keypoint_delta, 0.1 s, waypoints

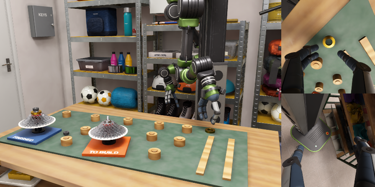R 220 508 1703, 8 82 -56, -58 -42 -70, 126, tips 0 -75 146, 12 74 147, -12 74 147. L 290 379 1036, -1 100 1, 36 2 -93, 49, tips 0 34 145, 12 -33 146, -12 -32 147. Base. Camera 1352, 0 24 97, 100 2 0

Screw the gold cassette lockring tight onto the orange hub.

R499500499501500500501500500i500500500m500500500 L511522504502500494500501503t500500500i500500500m500500500 B500500500
